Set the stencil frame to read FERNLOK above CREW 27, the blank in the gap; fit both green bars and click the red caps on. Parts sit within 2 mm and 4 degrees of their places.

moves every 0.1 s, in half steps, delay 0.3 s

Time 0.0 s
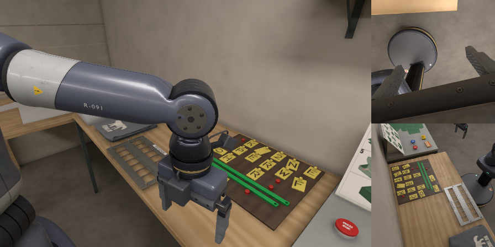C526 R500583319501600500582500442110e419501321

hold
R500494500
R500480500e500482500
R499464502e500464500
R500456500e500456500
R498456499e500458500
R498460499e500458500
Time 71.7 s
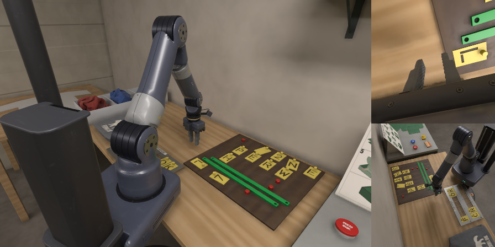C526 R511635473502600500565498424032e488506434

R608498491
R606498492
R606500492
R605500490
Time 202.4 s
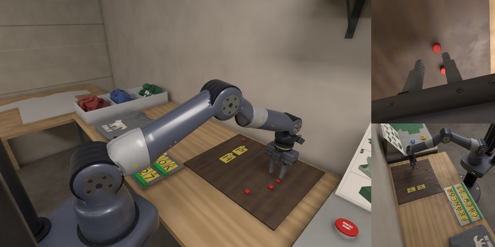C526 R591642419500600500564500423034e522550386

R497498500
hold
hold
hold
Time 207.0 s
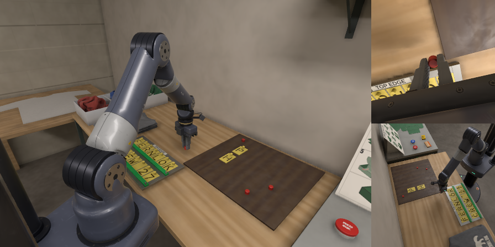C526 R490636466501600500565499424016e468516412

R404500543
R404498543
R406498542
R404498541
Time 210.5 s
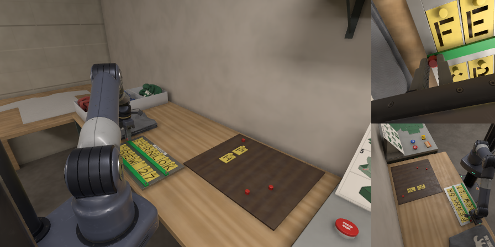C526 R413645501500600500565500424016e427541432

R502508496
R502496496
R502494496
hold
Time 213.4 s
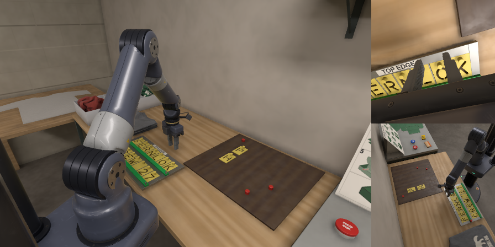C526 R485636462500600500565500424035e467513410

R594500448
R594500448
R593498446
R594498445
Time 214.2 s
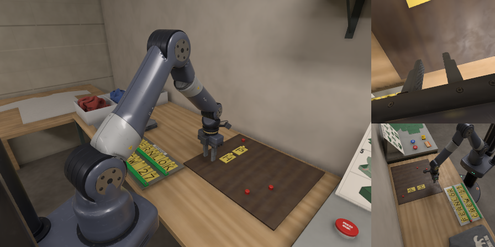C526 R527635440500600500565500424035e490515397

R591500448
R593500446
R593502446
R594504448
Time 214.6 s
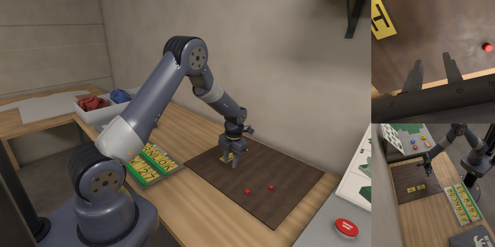C526 R548635428500600500565500424035e501520390

R591512450
R585522453
R564530462
R535534477
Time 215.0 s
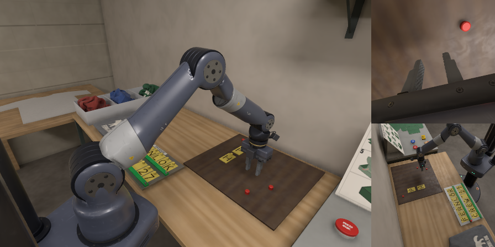C526 R569636417500600500565500424035e512528384

R512526493
R502512499
hold
hold
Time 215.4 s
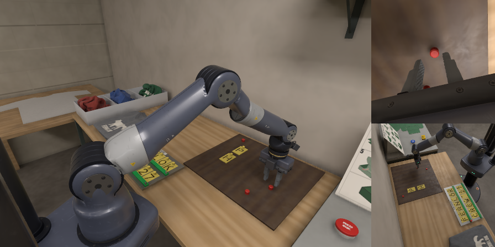C526 R581643410500600500565500424035e518537382

R499498498
hold
R497498500
hold
R497498500
hold
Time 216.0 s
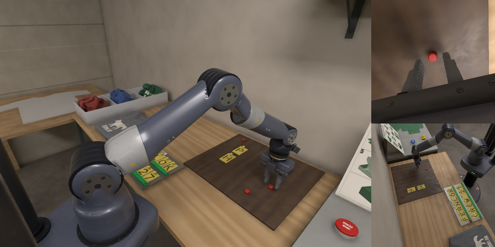C526 R581644410500600500565500424035e518537382

hold
R499508498
R500516500
R500520500
R500516500
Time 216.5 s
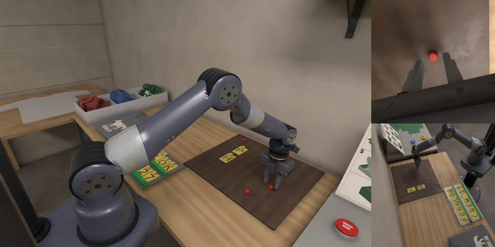C526 R581646410500600500565500424035e518537382

R499508498
R499502498
hold
R499498498500498500472
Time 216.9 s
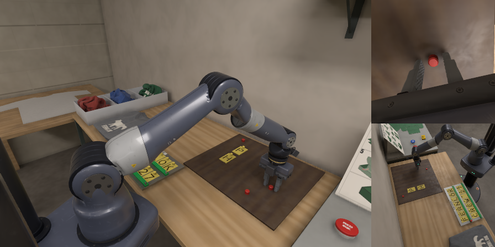C526 R582649410500600500565500424035e519540383

hold
hold
hold
hold
hold
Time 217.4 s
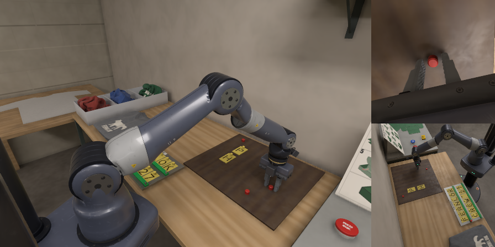C526 R582649410500600500565500424022e520540383

R499496498
R497478500
R492460499
R464448500
R433448503
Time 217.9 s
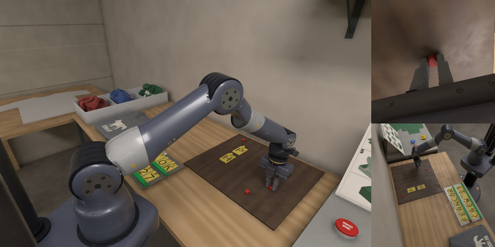C526 R582648410500600500565500424017e519539382

R407460503
R394476503
R392488502
R393494504
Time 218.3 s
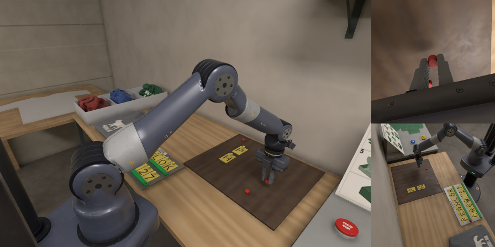C526 R572638411501600500565500424017e510525382

R393496504
R393498504
R392498502
R393498504
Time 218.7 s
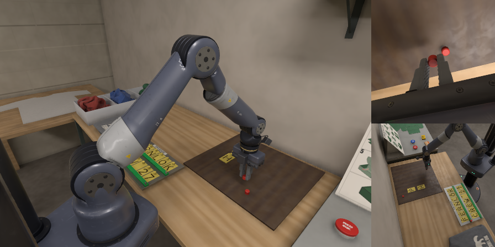C526 R545636411501600500565499424017e498513383

R393498504
R394500503
R392500502
R393498504
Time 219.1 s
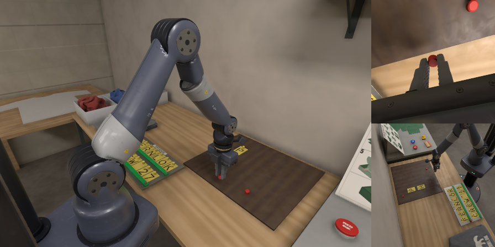C526 R524635412501600500565499424017e487505384

R393498504
R392498502
R393500504
R394500503
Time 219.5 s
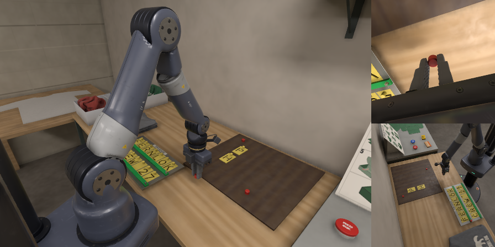C526 R501636413501600500565499424017e475500387

R394502503
R396504504
R398510504
R407518503501502502500
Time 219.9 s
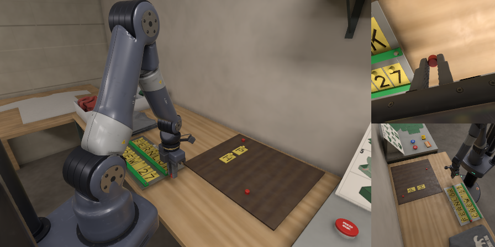C526 R477636413501600500565499424017e462497389

R437528502
R473530501
R491520502
R498506501500500500500
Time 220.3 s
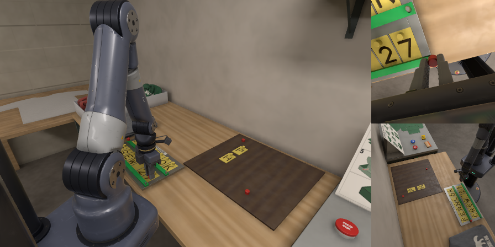C526 R456639414501600500565500424017e451499396

hold
hold
R502500499
hold
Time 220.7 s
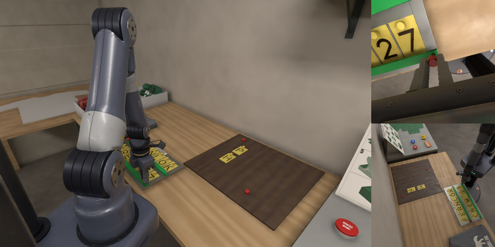C526 R453642414500600500565500424017e451501399

R502500499
R503500500
hold
R502500499
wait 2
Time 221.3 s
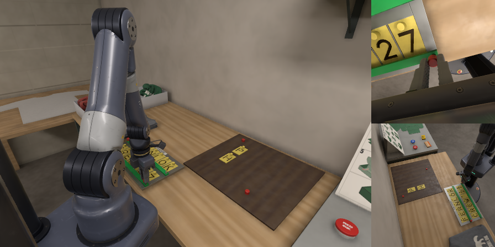C526 R454643414500600500565500424017e451501399

R500504497
R500508497
R500508497
R502506499
R502506499
R502508499
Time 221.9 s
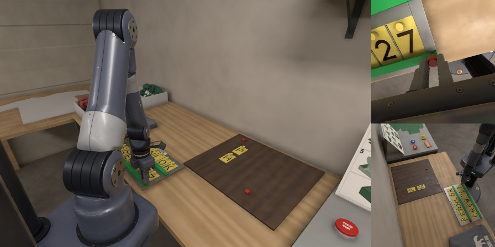C526 R454644414500600500565500424017e452502401

R500512497
R502516499
R502518499
R502524499
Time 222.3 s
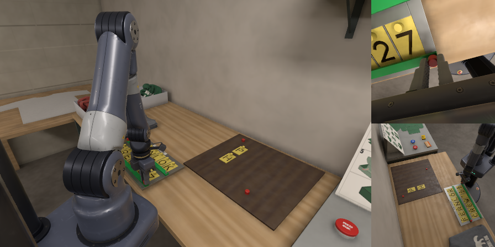C526 R454645414500600500565500424017e452504403

R500524497
R500518497
hold
hold
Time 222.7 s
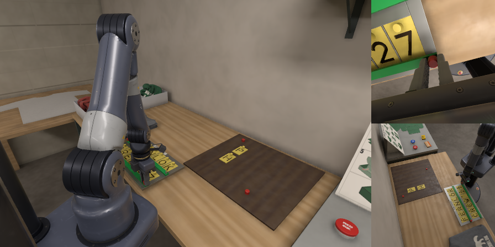C526 R454647414500600501565500424018e452505405

R500506497
R500498497
R500496497
hold
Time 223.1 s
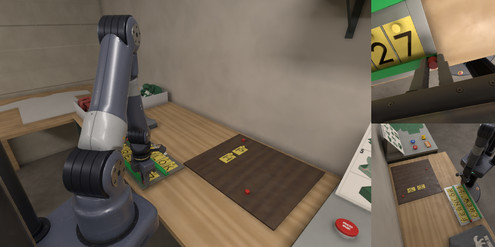C526 R454647414500600501565500424017e452505404

hold
R500496497500500500513
hold
hold
hold
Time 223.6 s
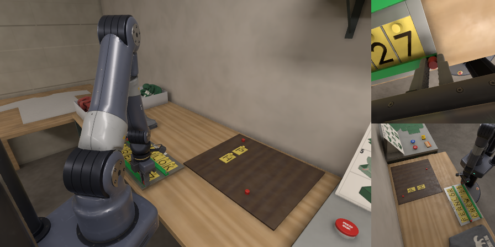C526 R454647414500600501565500424018e452505404

R502490499500500500506
R503472500
R522458498
R556454493
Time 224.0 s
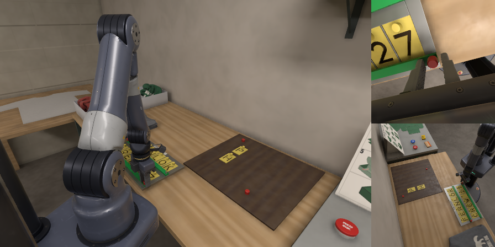C526 R454646414500600500565500424036e452504403

R584464489
R598480488
R605490490
R607496489
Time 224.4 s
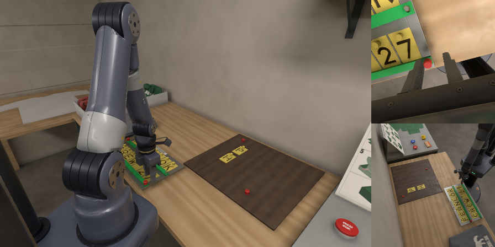C526 R464637413500600501565500424036e457497392

R607498489
R607500489
R607500489
R607502489
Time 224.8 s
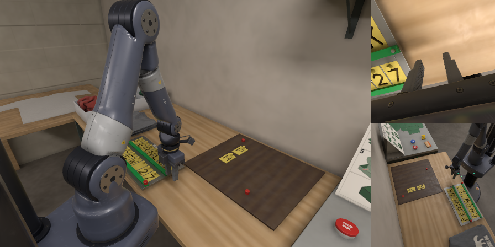C526 R487636411500600501565500424036e470498386

R604502489
R604500489
R604500489
R604502489
